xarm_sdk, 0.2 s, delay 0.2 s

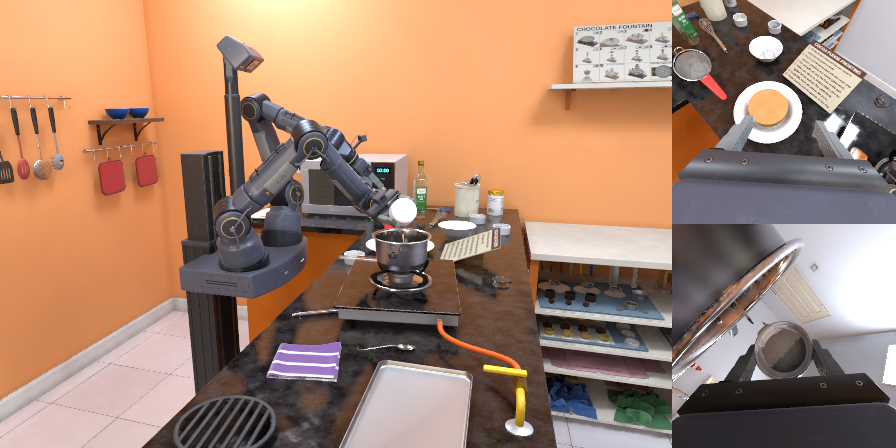R 566 -121 1126, 67 -74 3, 57 55 61, 73. L 397 228 1147, 53 47 -71, 65 -76 0, 88. Base. Camera 817 -1493 1430, -30 92 -24, 95 31 -1
right.set_servo_cartesian([566.3, -121.5, 1126.0, 86.8, 52.7, 39.7])
right.set_gripper_position(565)
left.set_servo_cartesian([396.6, 228.5, 1146.6, -179.7, -45.1, 40.6])
left.set_gripper_position(680)
base.move(0.0, 0.0, 0.0)

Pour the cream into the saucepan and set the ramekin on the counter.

right.set_servo_cartesian([565.1, -118.2, 1128.1, 79.4, 53.8, 33.7])
right.set_gripper_position(521)
left.set_servo_cartesian([396.8, 228.7, 1146.6, -179.7, -45.2, 40.6])
